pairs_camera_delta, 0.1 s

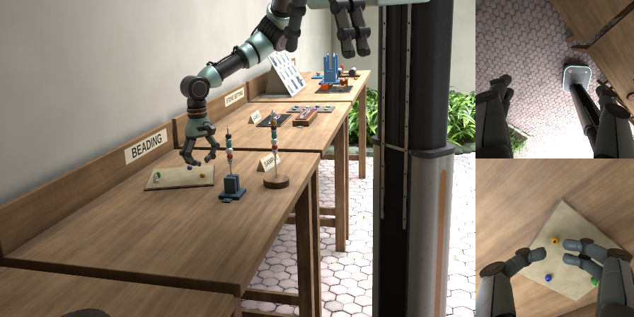R -110 17 1568, 7 96 28, -76 23 -61, 22, tips 0 -20 129, 12 19 131, -12 19 131. L 112 -155 690, 7 96 28, -44 -22 87, 126, tips 0 75 145, 12 -74 147, -12 -74 147. Base. Camera 501, -7 -96 -28

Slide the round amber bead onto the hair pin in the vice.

R: position x=+0 y=+8 z=+4 rotation rx=+0.2 ry=-0.1 rz=+0.2 grip=+1 thumb thumb_x=+0 thumb_y=-1 thumb_z=+0 index index_x=+0 index_y=+0 index_z=+0 middle middle_x=+0 middle_y=+0 middle_z=+0 | L: position x=+1 y=+0 z=+0
